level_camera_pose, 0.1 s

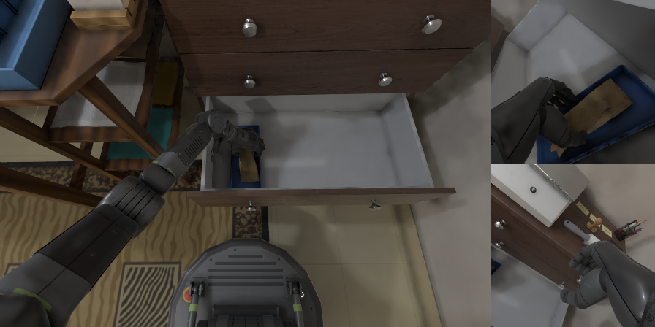R 248 134 327, 1 100 0, -4 0 100, 42, tips 15 18 125, 21 75 126, 4 75 125, -12 76 122, -28 78 109. L -5 738 306, 0 100 0, -100 0 0, 59, tips 15 -10 124, 21 -83 125, 4 -84 125, -13 -84 122, -28 -86 110. Base. Head 0 49. Camera 1096, -1 94 34, 100 2 0
R562534332501600500496500600042t500500500i500500500m500500500r500500500l500500500 L499684327500600500400500500059t500500500i500500500m500500500r500500500l500500500 B500500500 E500500

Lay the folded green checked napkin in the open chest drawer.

R562534332501600500496500600041 L499682327500600500400500499059t500501500l500501500
